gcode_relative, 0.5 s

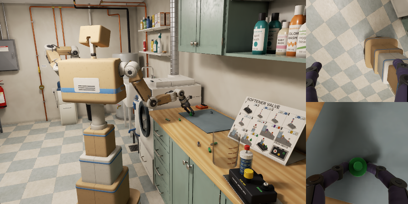R 395 -667 31, 37 -40 -84, -73 -69 0, 27, tips 0 -21 146, 0 23 146. L 366 369 275, 0 0 -100, 0 -100 0, 126, tips 0 75 146, 0 -74 147. Base. Camera -1501 -800 642, 94 23 -26, 23 -97 -2

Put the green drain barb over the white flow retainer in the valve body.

T1 G91 G1 X0.9 Y-5.1 Z35.6 A0.0 B0.0 C-1.0 S12.6
